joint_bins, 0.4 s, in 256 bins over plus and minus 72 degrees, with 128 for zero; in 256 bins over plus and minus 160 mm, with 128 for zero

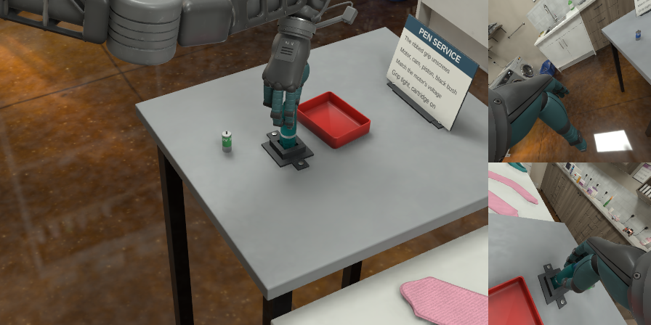R joints 73 65 -85 71 74 -115 161, 443 -588 79, -4 -2 -100, -92 -40 4, 19, tips 16 30 124, 24 65 125, 6 64 125, -10 40 63. L joints 19 -8 -55 119 -21 -114 44, 381 -77 137, 0 0 -100, -100 0 0, 96, tips 15 12 123, 21 -106 124, 4 -106 125, -13 -107 122. Torso joints 401. Camera -370 -1308 916, 53 54 -66, 71 -70 -1

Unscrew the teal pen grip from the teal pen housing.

128 137 125 151 110 138 102 9 128 128 128 128 128 128 128 128 128 128 128 126 128 128 128 128 128 128 128 255 128 128 128 128 128 128 128 128 128 128 128 128 128
